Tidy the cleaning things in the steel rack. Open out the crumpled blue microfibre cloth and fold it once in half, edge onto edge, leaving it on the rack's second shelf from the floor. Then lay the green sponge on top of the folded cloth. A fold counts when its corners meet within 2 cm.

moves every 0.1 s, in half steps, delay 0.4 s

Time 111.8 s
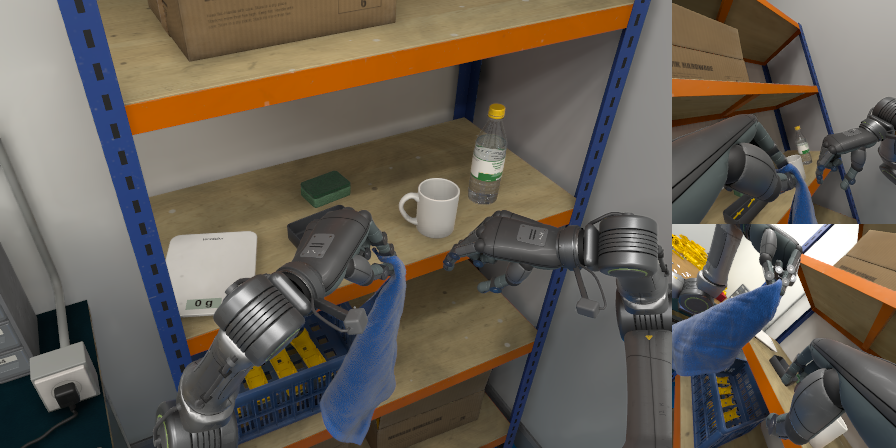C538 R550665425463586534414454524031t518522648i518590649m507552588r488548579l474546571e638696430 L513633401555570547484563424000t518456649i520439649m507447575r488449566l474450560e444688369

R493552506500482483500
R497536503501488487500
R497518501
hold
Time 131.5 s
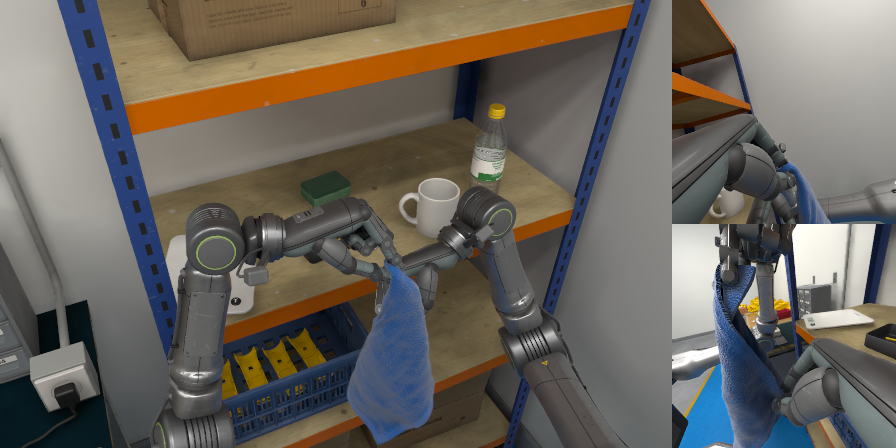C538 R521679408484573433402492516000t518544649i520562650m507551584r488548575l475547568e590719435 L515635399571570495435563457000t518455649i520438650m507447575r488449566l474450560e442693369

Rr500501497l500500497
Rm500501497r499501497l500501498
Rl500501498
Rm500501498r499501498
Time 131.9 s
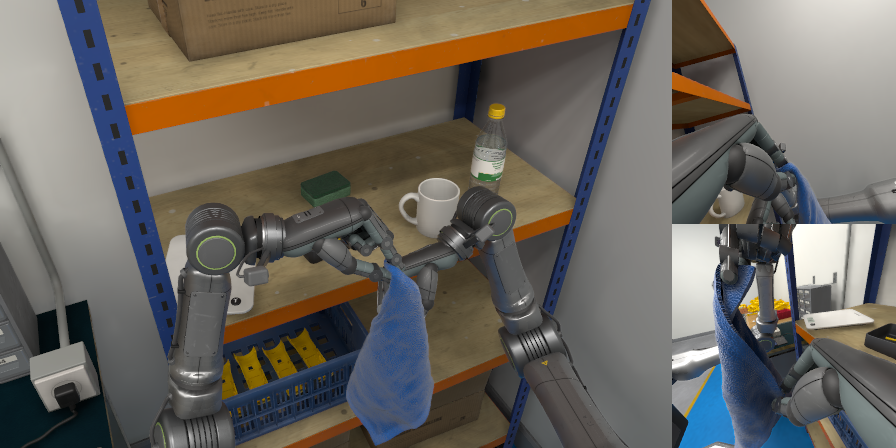C538 R521679408484573433402492516000t518544649i520562650m507552579r489548571l475547564e590719435 L515635399571570495435563457000t518455649i520438650m507447575r488449566l474450560e442693369

Rm500501498r500502498l500501499
Rm500501499
R501498496l500501499
R510492502506504500500 L503498499502498501500
R521486508515508499500 L504498501506494502500
R535478516526512499500 L509500504509490504500
R546472520534514500500 L511502504513486505500
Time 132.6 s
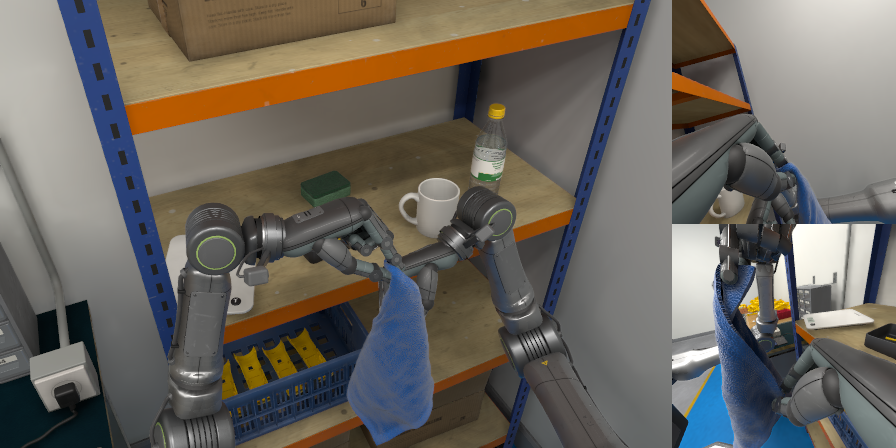C538 R521679408484573433402492516000t518544649i520562650m507554575r488551567l474549561e590719435 L515635399571570495435563457000t518455649i520438650m507447575r488449566l474450560e442693369

R553468523539518500500 L512502507512484507500
R559464525541520499500 L514502508514482508500
R561464526542520497500 L513502509514482508500
R560462527544520498500 L515504510515482506500
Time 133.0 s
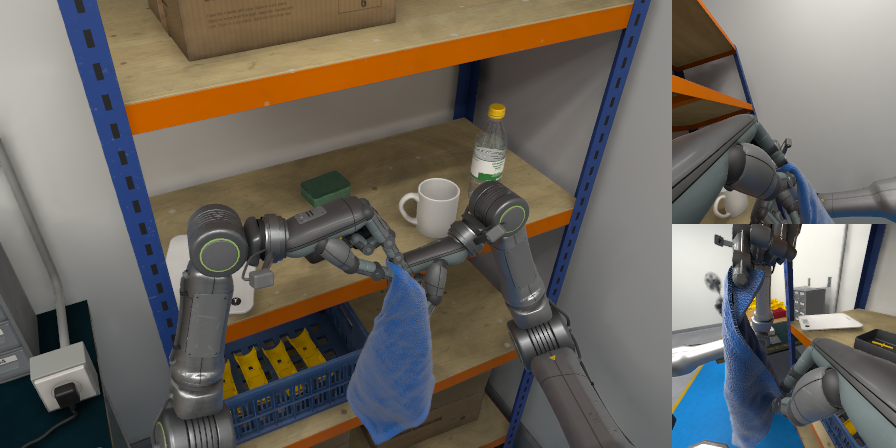C538 R526677411480581444403490521000t518544649i520562650m507554575r488551566l474550560e596713436 L516636401570571502436564457000t518455649i520438650m507447575r488449566l474450560e443693369

R560462527544520498500 L515504512515482506500
R560460527541522499500 L515504512515482506500
R560460527541522499500 L515504512513482505500
R560458527541522499500 L515504512513482505500
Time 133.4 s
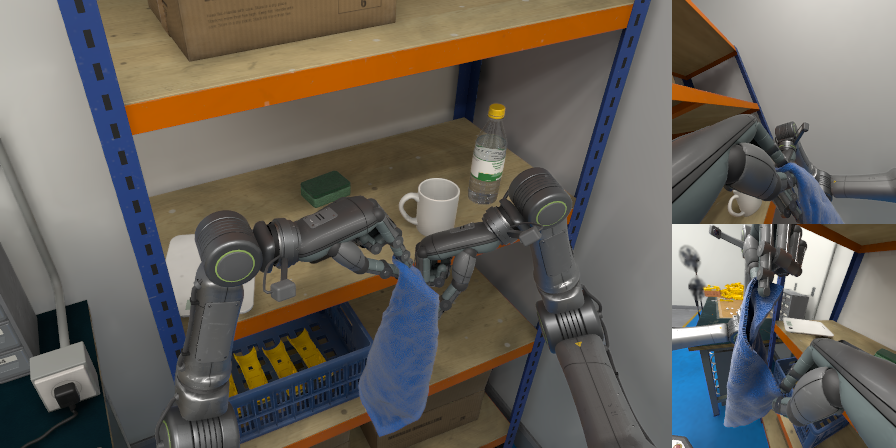C538 R536671417475592469406484529000t518544649i520562650m507554575r488551566l474550560e608702436 L519636404566574515438565455000t518455649i520438650m507447575r488449566l474450560e444693370

R560456527541522499500 L517504513513482505500
R558456527541522499500 L517504513516484504500
R558456527541524499500 L517504513516484504500
R556454528541524499500 L514504514516484502500
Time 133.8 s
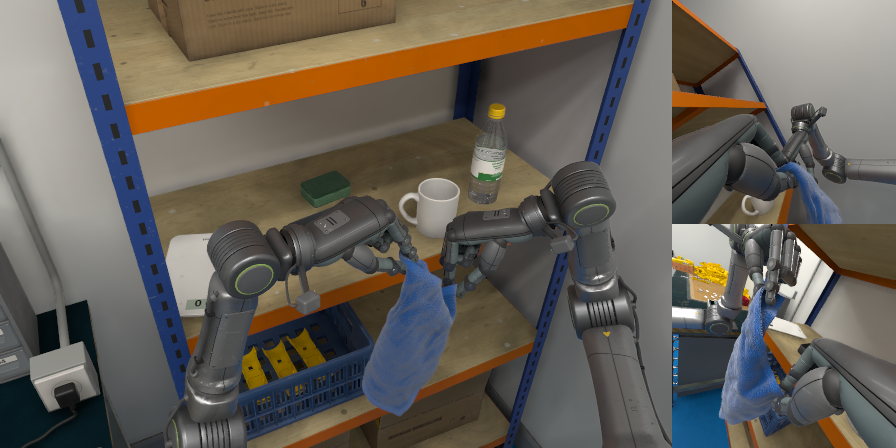C538 R546665424473596496410476537000t518544649i520562650m507554575r488551566l474550560e619693434 L521638407561574528441566454000t518455649i520438650m507447575r488449566l474450560e447694371

R556452528541524499500 L515504512515484501500
R556450528541526499500 L517506513515486501500
R556448528539526500500 L516506515515486501500
R553446529539528500500 L518506515513486499500
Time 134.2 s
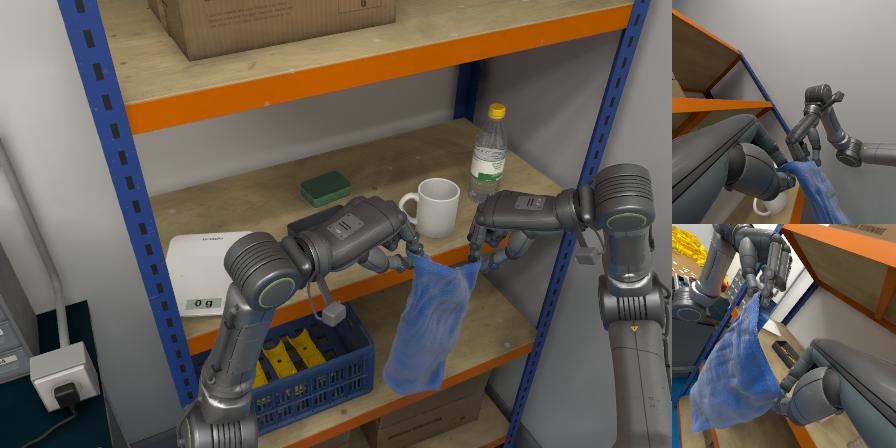C538 R557657431475594524416467542000t518545648i520562650m507554575r488551566l474550560e629686431 L524639411556572540444569454000t518455649i520438650m507447575r488449566l474450560e451697373

R551446528536528501500 L516506515514486497500
R548448527535528503500 L516506515514488497500
R542454525531526503500 L513504511512490496500
R533462519525520503500 L510504508510492497500
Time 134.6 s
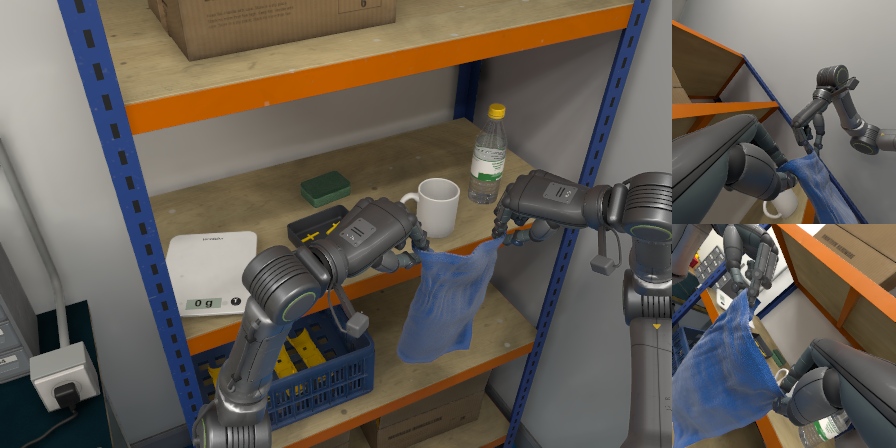C538 R567648437480585548422456546000t518545648i520562650m507554575r488551566l474550560e637681428 L527640414552569551448573456000t518455649i520438650m507447575r488449566l474450560e456700374

R520474510515514501500 L505502504
R509486504
R501494498504502500500
hold
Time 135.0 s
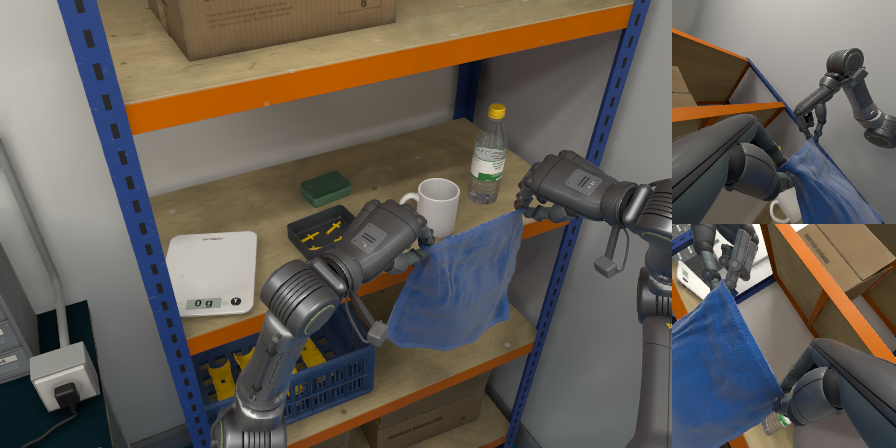C538 R575640443488574566431446548000t517545648i520562650m507554575r488551566l474550560e640679426 L529641417550564559452577458000t518455649i520438650m507447575r488449566l474450560e462705376

hold
hold
hold
hold
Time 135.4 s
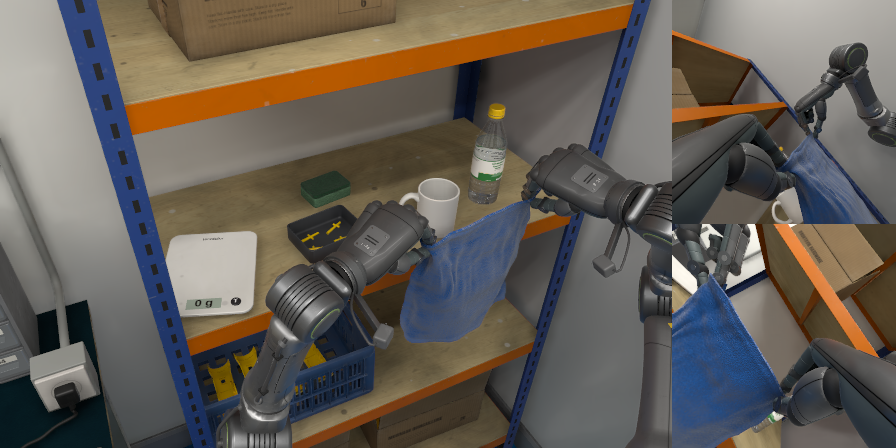C538 R576638444490572569432444548000t517545648i520562650m507554575r488551566l474550560e640679426 L530641418549563560453577458000t518455649i520438650m507447575r488449566l474450560e463706376

hold
hold
hold
hold
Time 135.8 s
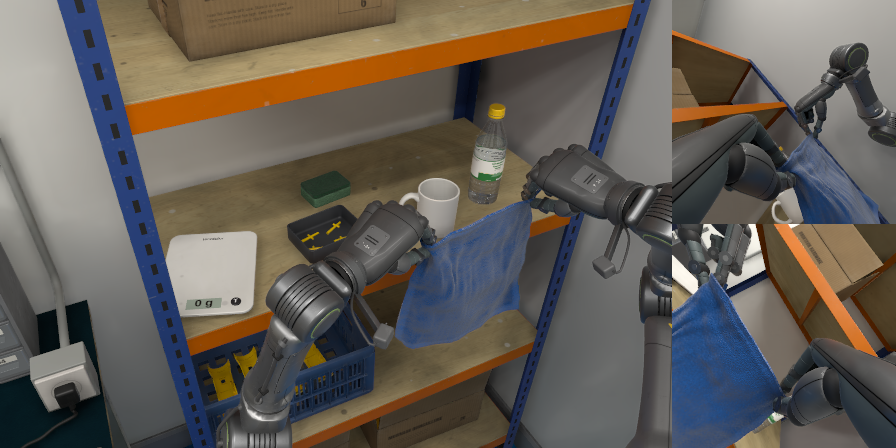C538 R576638444490572569432444548000t517545648i520562650m507554575r488551566l474550560e640679426 L530641418549563560453577458000t518455649i520438650m507447575r488449566l474450560e463706376

hold
hold
hold
hold
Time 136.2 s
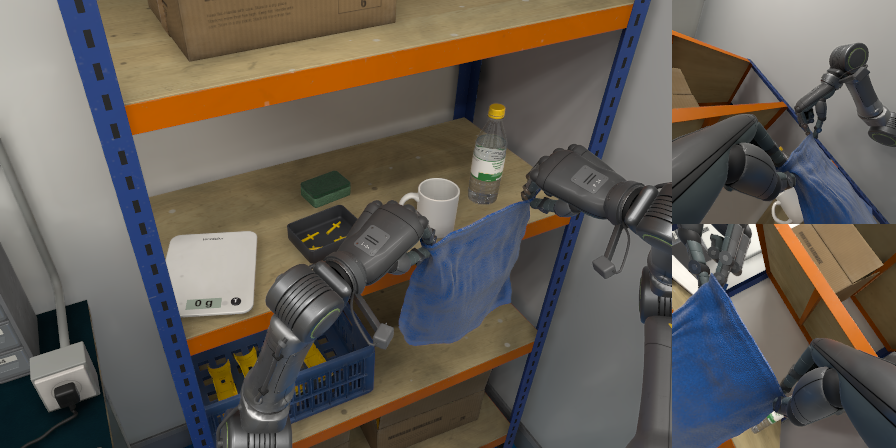C538 R576638444490572569432444548000t517545648i520562650m507554575r488551566l474550560e640679426 L530641418549563560453577458000t518455649i520438650m507447575r488449566l474450560e463706376

hold
hold
hold
hold
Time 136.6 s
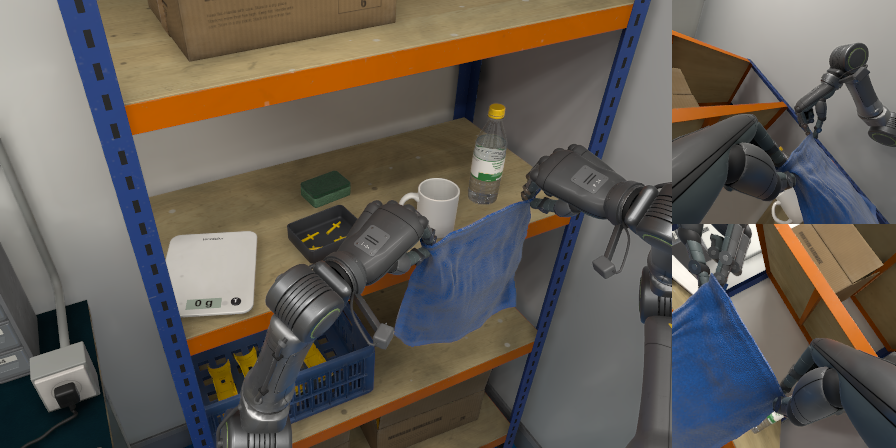C538 R576638444490572569432444548000t517545648i520562650m507554575r488551566l474550560e640679426 L530641418549563560453577458000t518455649i520438650m507447575r488449566l474450560e463706376

hold
hold
hold
hold
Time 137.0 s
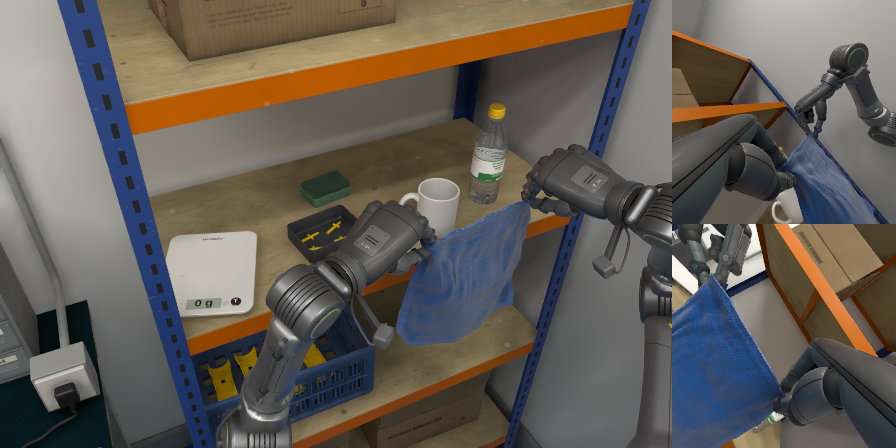C538 R576638444490572569432444548000t517545648i520562650m507554575r488551566l474550560e640679426 L530641418549563560453577458000t518455649i520438650m507447575r488449566l474450560e463706376

hold
hold
hold
hold
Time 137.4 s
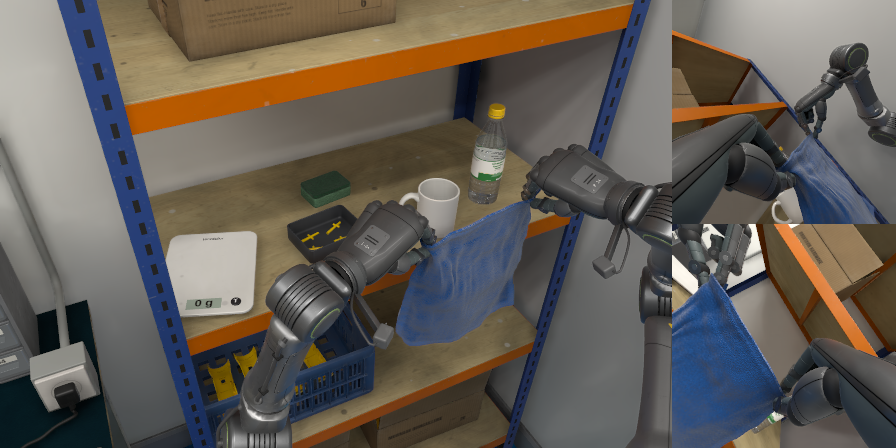C538 R576638444490572569432444548000t517545648i520562650m507554575r488551566l474550560e640679426 L530641418549563560453577458000t518455649i520438650m507447575r488449566l474450560e463706376

hold
hold
hold
hold
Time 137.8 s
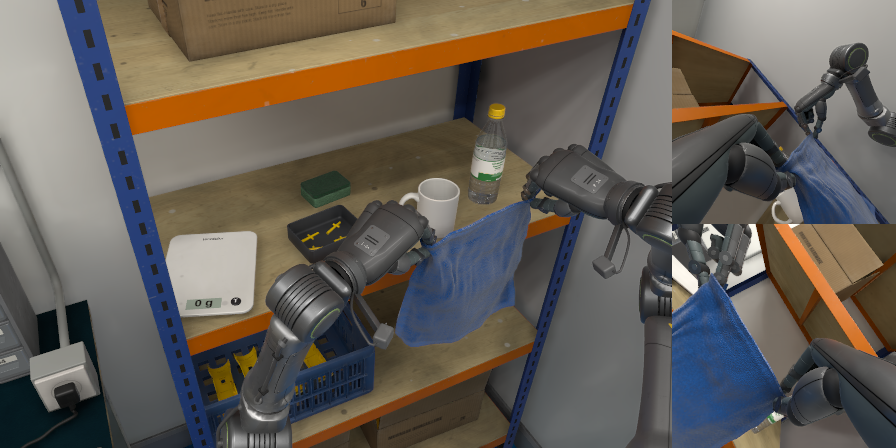C538 R576638444490572569432444548000t517545648i520562650m507554575r488551566l474550560e640679426 L530641418549563560453577458000t518455649i520438650m507447575r488449566l474450560e463706376

hold
hold
hold
hold
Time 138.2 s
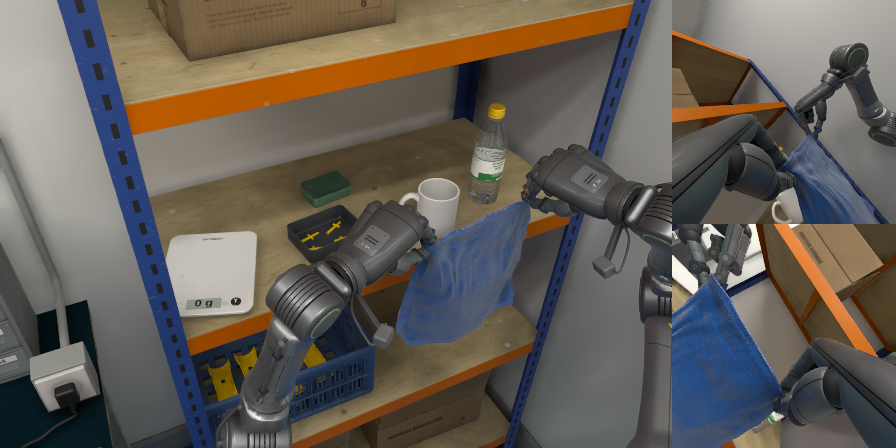C538 R576638444490572569432444548000t517545648i520562650m507554575r488551566l474550560e640679426 L530641418549563560453577458000t518455649i520438650m507447575r488449566l474450560e463706376

hold
hold
hold
hold
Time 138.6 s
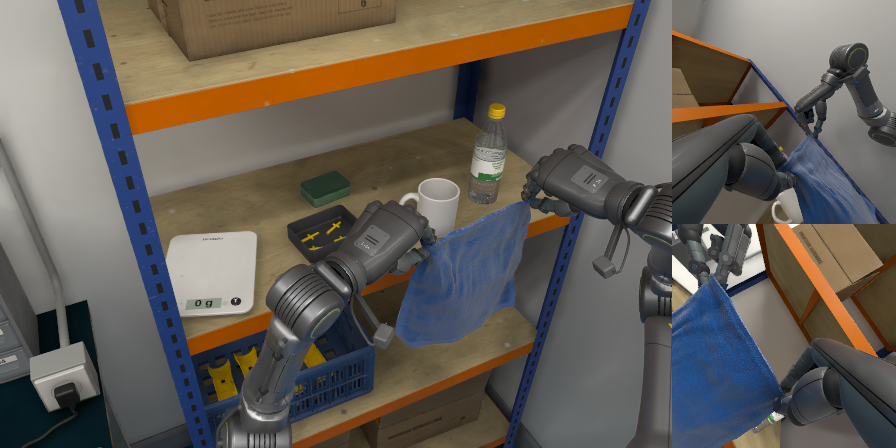C538 R576638444490572569432444548000t517545648i520562650m507554575r488551566l474550560e640679426 L530641418549563560453577458000t518455649i520438650m507447575r488449566l474450560e463706376

hold
hold
hold
hold
hold
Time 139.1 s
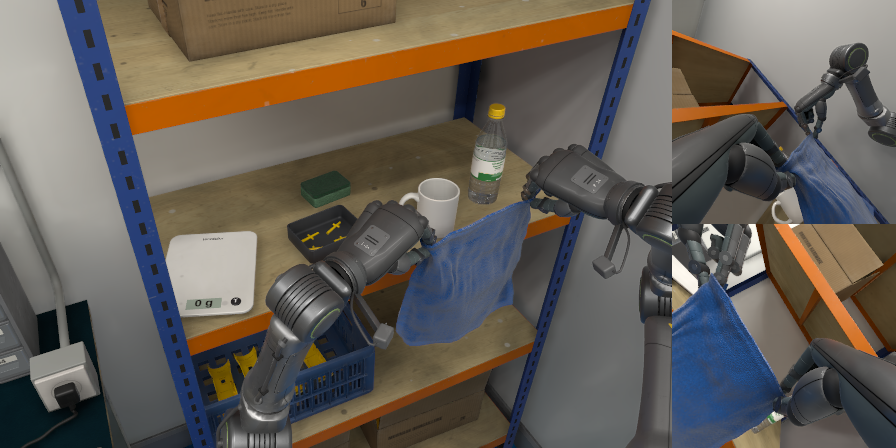C538 R576638444490572569432444548000t517545648i520562650m507554575r488551566l474550560e640679426 L530641418549563560453577458000t518455649i520438650m507447575r488449566l474450560e463706376

hold
R501502498 L500502496
R501510498e497516501 L500510496e500516500
R499520497e497528503 L499520497e500526500
R499530497e494538504 L499530497e500536500
R499538497e497544503 L497538497e500544500
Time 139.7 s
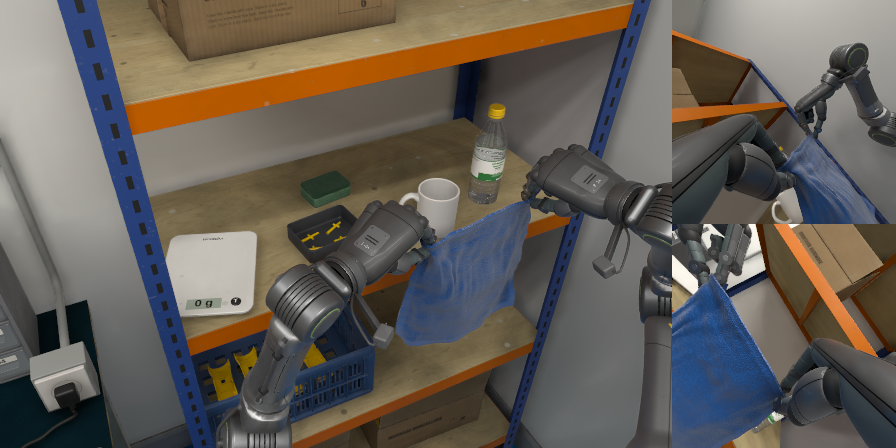C538 R576638444490572569432444548000t517545648i520562650m507554575r488551566l474550560e641679426 L530641418549563560453577458000t518455649i520438650m507447575r488449566l474450560e463706376

R500548496e499554502 L500548496e500554500
R500556496e504562501 L499556497e502564501
R499566497e509568499 L499566497e504572500
R499564497e506566500 L499564497e503570499
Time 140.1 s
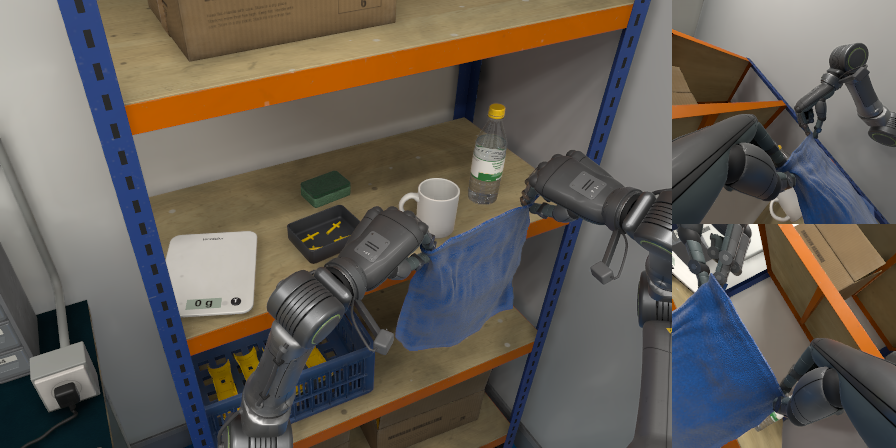C538 R576642444490572569432444548000t517545648i520562650m507554575r488551566l474550560e640684426 L530645418549563560453577458000t518455649i520438650m507447575r488449566l474450560e463711376

R499560497e504564500 L500560496e502568501
R501554498e500560500 L500554496e500560500
R501552498e499558502 L498552495e500558500
R501552498e497558501 L499552497e500558500
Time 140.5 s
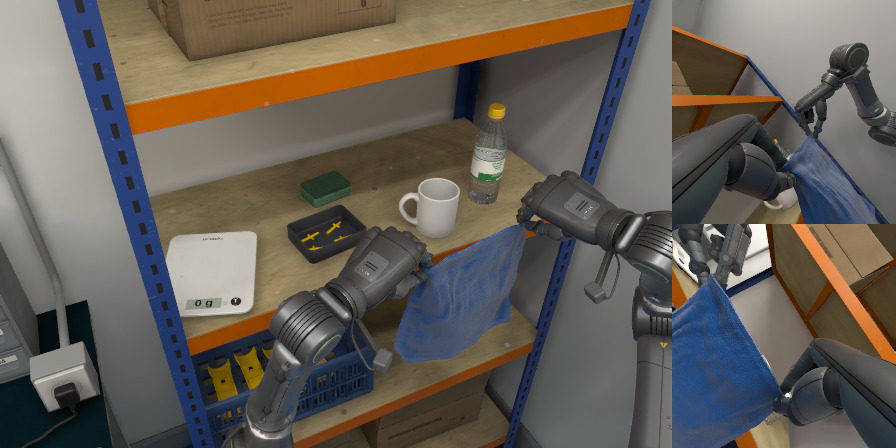C538 R576653444490572569432444548000t517545648i520562650m507554575r488551566l474550560e641695426 L530656418549563560453577458000t518455649i520438650m507447575r488449566l474450560e463723376

R499552497e497558501 L499552497e500558500
R499552497e499558502 L499552497e500558500
R499550497e497556501 L499550497e500556500
R499552497e499558502 L499552497e500558500
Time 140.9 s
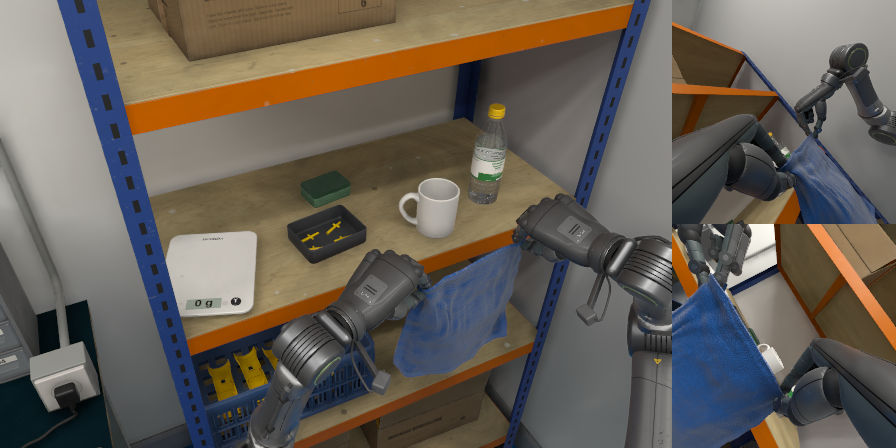C538 R576663444490572569432444548000t517545648i520562650m507554575r488551566l474550560e642705426 L530666418549563560453577458000t518455649i520438650m507447575r488449566l474450560e463733376

R500552496e499558502 L499552497e500558500
R499554497e499560502 L500554496e500560500
R501554498e499560502 L500554496e500560500
R501554498e499560502 L500554496e500560500
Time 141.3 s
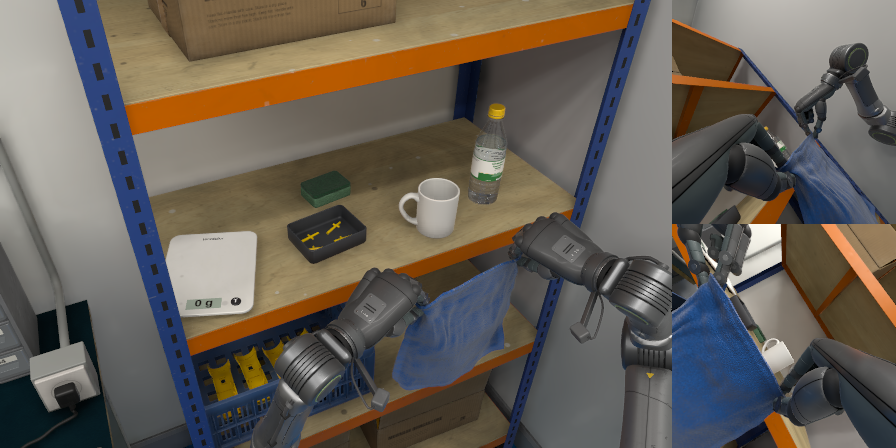C538 R576673444490572569432444548000t517545648i520562650m507554575r488551566l474550560e642714426 L530675418549563560453577458000t518455649i520438650m507447575r488449566l474450560e463742376

R499554497e499560502 L499552497e500558500
R499552497e497558501 L499552497e500558500
R499552497e499558502 L497552497e500558500
R499550497e499556502 L497552497e500558500
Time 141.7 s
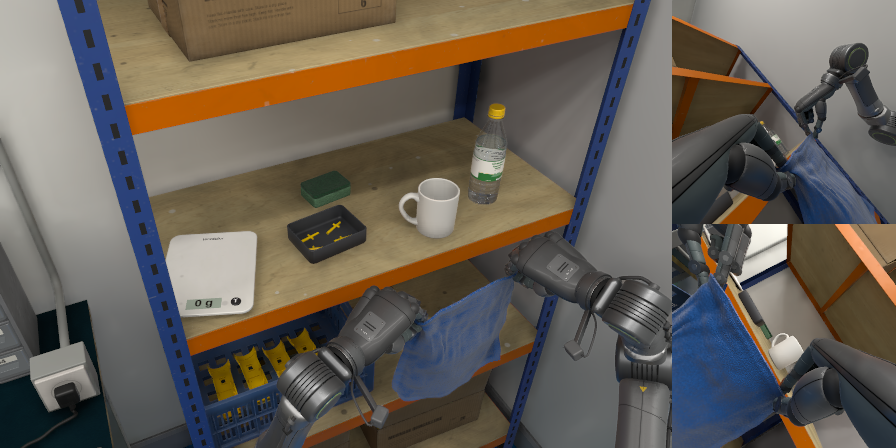C538 R576683444490572569432444548000t517545648i520562650m507554575r488551566l474550560e642724426 L530685418549563560453577458000t518455649i520438650m507447575r488449566l474450560e463752376

R499548497e499554502 L499548497e500554500
R501548498e499554502 L499548497e500554500
R501552498e500558500 L499552497e502558501
R501554498e499558502 L499554497e500560500
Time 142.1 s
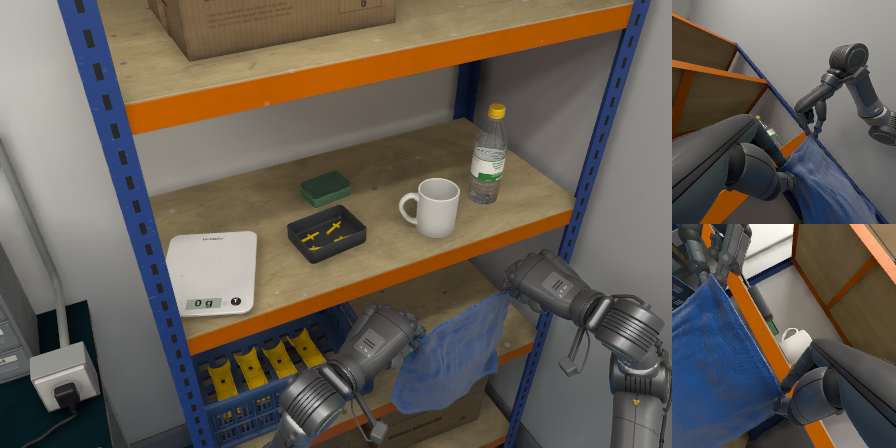C538 R576692444490572569432444548000t517545648i520562650m507554575r488551566l474550560e641734426 L530695418549563560453577458000t518455649i520438650m507447575r488449566l474450560e463762376

R499552497e497558501 L499552497e500558500
R499546497e495554502 L499546497e500552500
R499538497500500500500e490548503 L499538497e498544499
R499530497e490538503 L499530497e498536499
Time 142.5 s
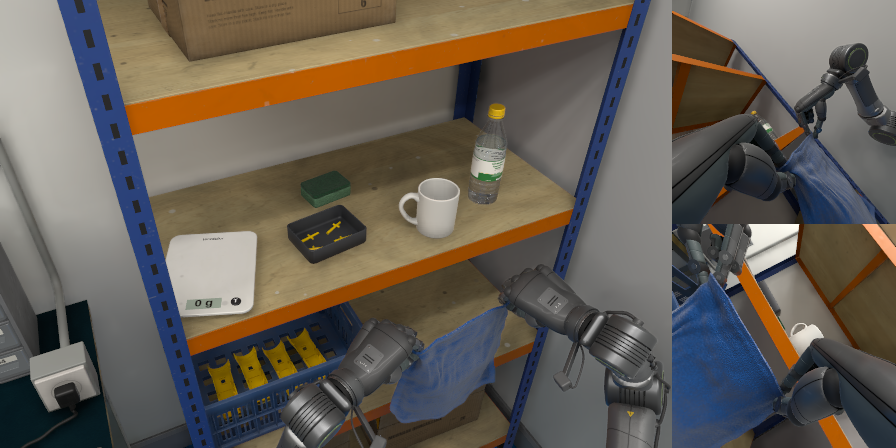C538 R576701444490572569432444548000t517545648i520562650m507554575r488551566l474550560e642743426 L530704418549563560453577458000t518455649i520438650m507447575r488449566l474450560e463771376

R499520497e495528502 L499520497
hold
hold
hold
